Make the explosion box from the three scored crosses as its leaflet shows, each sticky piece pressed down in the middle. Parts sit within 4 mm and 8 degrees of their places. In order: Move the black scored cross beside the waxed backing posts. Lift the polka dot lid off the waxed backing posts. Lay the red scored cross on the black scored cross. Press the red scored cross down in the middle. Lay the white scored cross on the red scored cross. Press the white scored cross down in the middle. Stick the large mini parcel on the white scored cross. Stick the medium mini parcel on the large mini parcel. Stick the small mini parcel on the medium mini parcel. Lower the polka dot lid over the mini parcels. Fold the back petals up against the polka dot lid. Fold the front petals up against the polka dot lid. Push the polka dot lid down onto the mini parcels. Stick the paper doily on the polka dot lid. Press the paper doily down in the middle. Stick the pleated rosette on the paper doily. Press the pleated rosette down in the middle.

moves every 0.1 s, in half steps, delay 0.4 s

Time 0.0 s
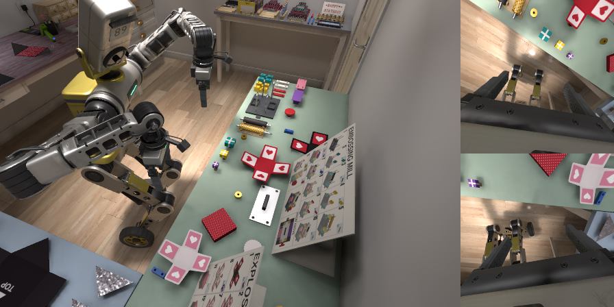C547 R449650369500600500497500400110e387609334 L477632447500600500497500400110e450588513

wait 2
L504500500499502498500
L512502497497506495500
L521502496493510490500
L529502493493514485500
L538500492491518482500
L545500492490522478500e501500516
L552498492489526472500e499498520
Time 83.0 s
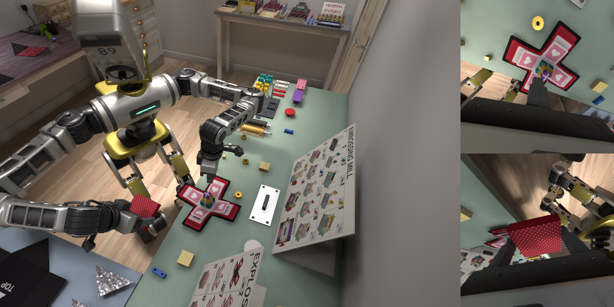C547 R436672346527577558410500543086e351635331 L484670378491599495492494400000e522631443

R587520500529502485500 L510508522496466509500
R569520501523502488500 L510510522498466510500
R547514501514502492500 L512512523498466510500
R525508499507502495500 L512512523497466507500
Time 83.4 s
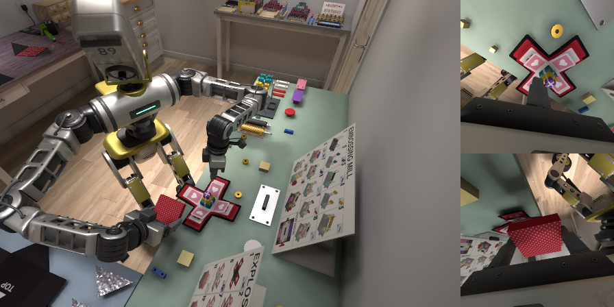C547 R457674346535558574410500543086e369642328 L486672383486599489519492402000e525634452

R513504498505500497500 L510512524497466507500
R506502499 L512514525498466510500
L512514525498466510500e507502548
R500500500 L512514525496466509500e505504550
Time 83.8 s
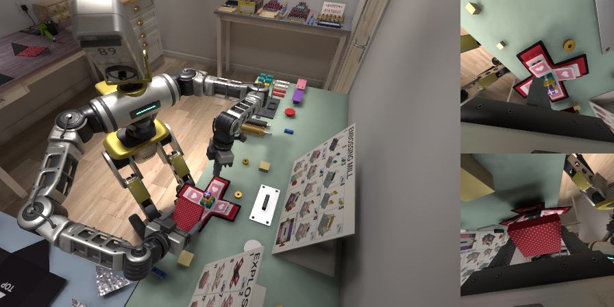C547 R468677346539547580410500544086e380647330 L489675388483597483543492410000e528637461

L512516525496464509500e504508554
L514520525496464509500
L514518523498466508500
L514518523498468508500
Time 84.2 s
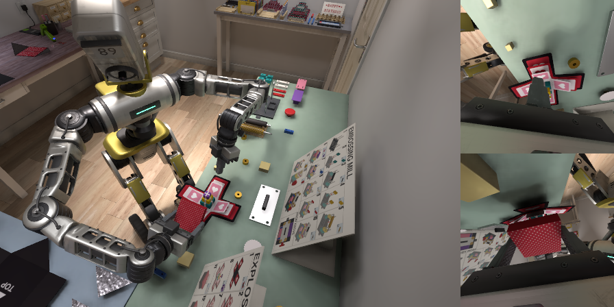C547 R469677346539545580410500543086e381648330 L491677393482595477565494425000e529638472

L512518523497470507500
L509514518497476506500
L506508511499484504500
L503504505500490502500
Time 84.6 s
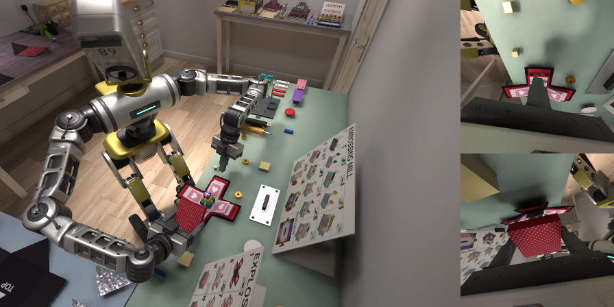C547 R468677346539545580410500543086e381648330 L494681399483594470583497444000e529640482

L502504502
hold
hold
L500500500500500502500
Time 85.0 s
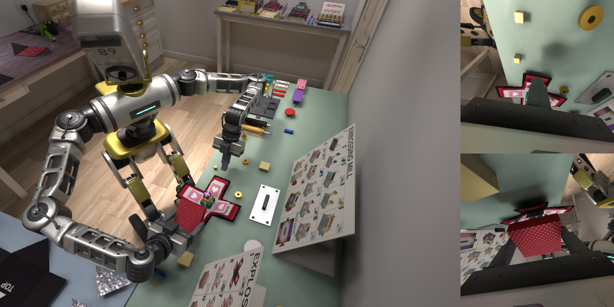C547 R468677346539545580410500543086e381648330 L495684401484593466590499456000e529641487

hold
hold
hold
R504518503 L502516498500500498500
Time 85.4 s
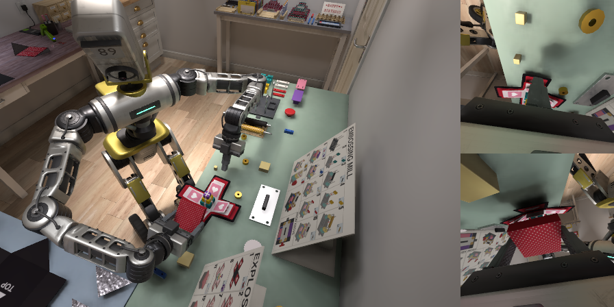C547 R468677346539545580410500543086e381648330 L495684401484593466590500456000e529641488

R507536503 L503534496
R505542505 L501540494
R503536505e506508503 L499536496
R505526507 L499526496
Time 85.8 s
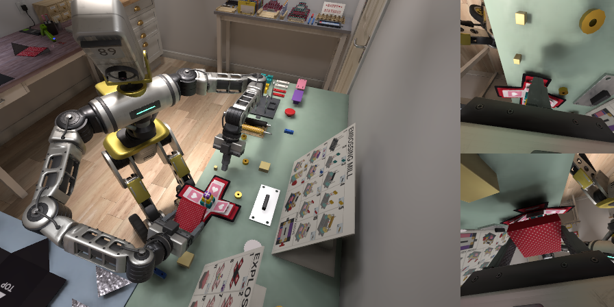C547 R469678346539545580410500543086e381649330 L496685401484593466590500456000e528642488

R506516509500502500500 L499518496
R506508513 L497510493
R505502515 L497504493
R506500511 L497500495
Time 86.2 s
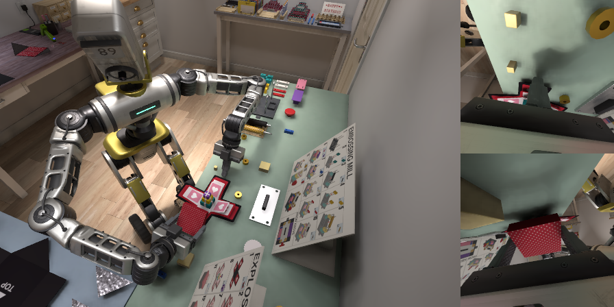C547 R470686347539545580410500544086e383651331 L496693400484593466590500456000e528645487

R503500507 L497500495
R501498504 L498498498
R500494502 L500496498
R502486500 L498490498498500502500
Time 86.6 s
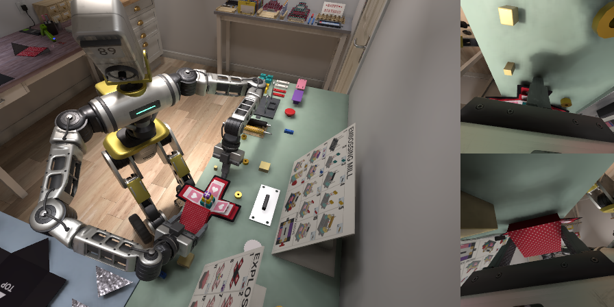C547 R471687350539545580410500544086e383652331 L495694399484593466590500456000e528645486

R502480502 L497484495493500503500
R503474507 L496476491487500506500
R506470509 L494472489482500509500
R507468516498500500500 L493472484480500510500
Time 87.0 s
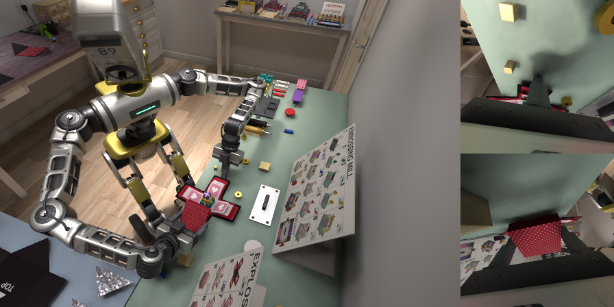C547 R471686350539545580410500544086e382651331 L495693398484592466590500456000e528645485

R508468520496500501500 L492472480480500510500
R510472522493498505500 L488472475480500510500
R512476523489500506500 L487474473480500510500
R513482527484500507500 L487480473480500510500
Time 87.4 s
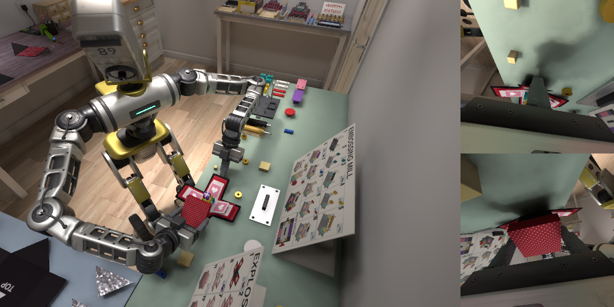C547 R472680353539546580410500544086e382649330 L493687396479587455590499457000e528645489

R513484529480500510500 L487484473480500510500
R517488530475500514500 L487490471482500509500
R517492530471500513500 L485498471484500507500
R514500531471500515500 L485506471484500507500
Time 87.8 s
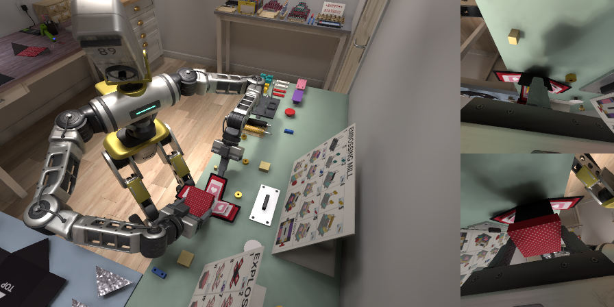C547 R475674358537556575410500544086e383644329 L490682390472576441590500457000e527646491

R513504529471500515500 L487512473486500508500
R512506523473500513500e535456509 L490514480489500506500
R509506516475500512500 L493514484491500502500
R504506511482500509500 L496510491496500501500
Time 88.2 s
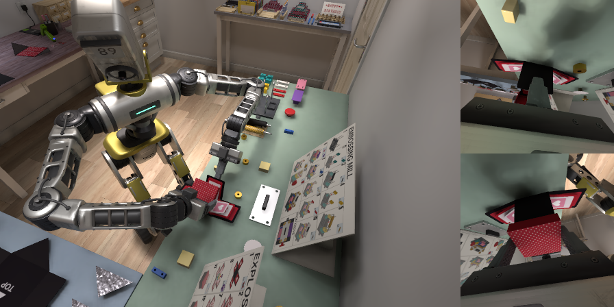C547 R478673364531571563410500544086e389636330 L488681384468568434590500457000e527649490

R501506506489500506500 L497504495498500502500
L498502498
R502500500498500500500
hold
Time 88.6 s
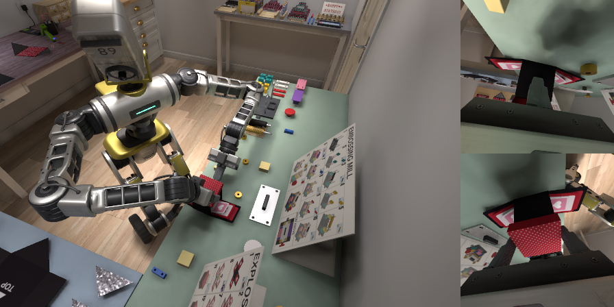C547 R480674368524584549410500544086e395628332 L486684381466562430590500456000e526652488

hold
R500506500489500506500
R500512500477500512500
R502516500473500513500
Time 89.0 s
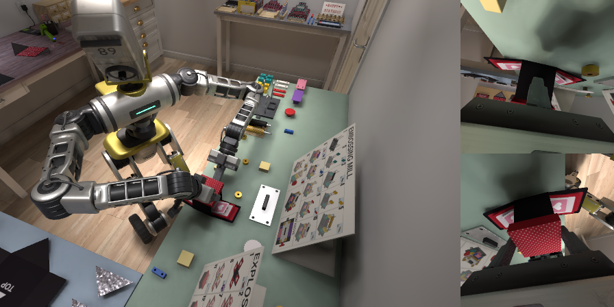C547 R480675368523585547410500544086e396627332 L486684381466562429590500456000e526652488

R502514498473500513500 L504498503
R500508498482500509500 L511496514502500500500
R502504500 L522494523504500499500
R502502498 L527496509515502497500
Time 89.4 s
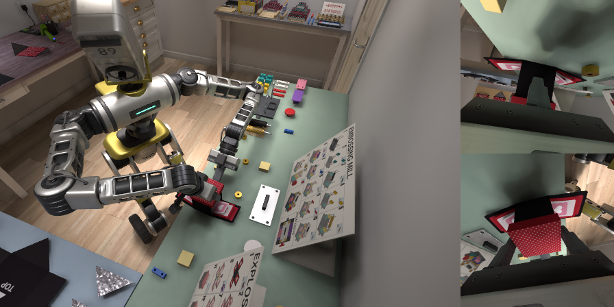C547 R480677368517592535410500544086e400623334 L486684381466562429590500457000e526652488

R504500499 L529500487527504497500e511482453
L532502471533506496500
R502500498 L533504468534504494500
L533502468534504494500
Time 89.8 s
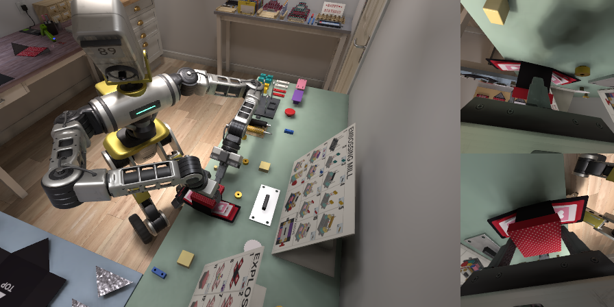C547 R481678368514595528410500544086e403621335 L490684383466566433590501456000e527650490

L532502470534504494500
L533502468534506494500
L533502468534506494500
L533500468534504494500
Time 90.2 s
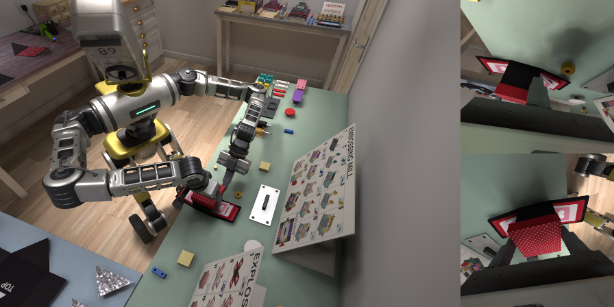C547 R481678368514595528410500544086e404621336 L497684377466581452588510454000e528647474

L532500470532504494500
L534500470532504494500
L534500470534504494500
L532498470532504494500
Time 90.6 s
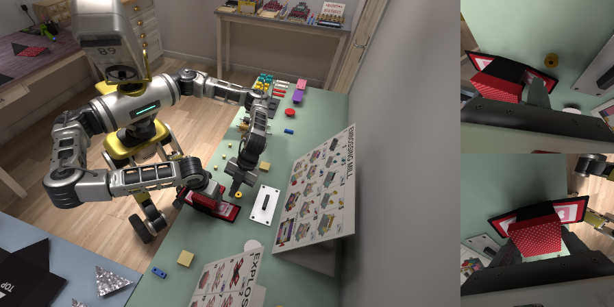C547 R481678368514595528410500544086e404621336 L504684370468592476587518454000e526642455

L532498471529504495500
L526498479523502496500
L517498485515500497500
L509500494509500498500
